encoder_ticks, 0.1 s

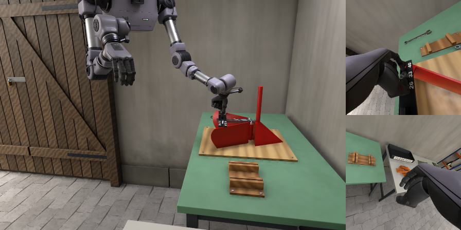R joints 8 5 124 4 -94 3, 474 -290 395, 0 0 -100, 100 0 0, 27, tips 15 26 125, 22 68 126, 5 68 125, -13 68 121, -33 69 109. L joints 20 0 51 -18 -104 151, 394 344 127, 0 0 -100, 87 -50 0, 11, tips 15 -28 109, 23 -65 110, 5 -44 74, -11 -40 66, -27 -37 60. Torso joints 733. Base. Camera 1238 -678 516, -75 59 -29, 62 78 -3
2135,2109,3455,2098,974,2081,27,15,26,125,22,68,126,5,68,125,-13,68,121,-33,69,109,2278,2044,2632,1840,863,3765,11,15,-28,109,23,-65,110,5,-44,74,-11,-40,66,-27,-37,60,733,0,0,2048

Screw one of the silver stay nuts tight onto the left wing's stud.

2135,2109,3455,2099,974,2081,27,15,26,125,23,68,126,5,68,125,-13,69,122,-33,68,109,2272,2041,2639,1827,867,3748,6,15,-32,109,22,-61,110,5,-44,73,-11,-40,66,-27,-37,59,732,0,0,2048
